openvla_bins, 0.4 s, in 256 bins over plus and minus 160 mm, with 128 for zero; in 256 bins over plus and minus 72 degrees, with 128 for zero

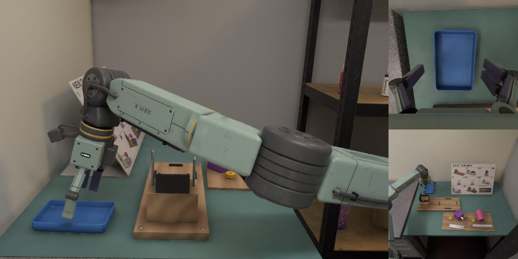R -236 146 729, -30 92 26, 1 -27 96, 117. Base. Camera 392, 3 -96 -27

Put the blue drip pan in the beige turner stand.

127 133 130 128 128 128 249 128 128 128
